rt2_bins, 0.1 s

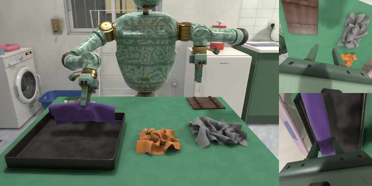R 659 -229 114, 66 0 -75, -75 -1 -66, 42. L 457 267 173, 17 0 -99, 99 0 17, 46. Base. Camera 1461 57 479, -93 -7 -36, -7 100 -1

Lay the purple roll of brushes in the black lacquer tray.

0 133 124 127 128 128 128 161 128 128 128 128 128 128 147 128 128 128
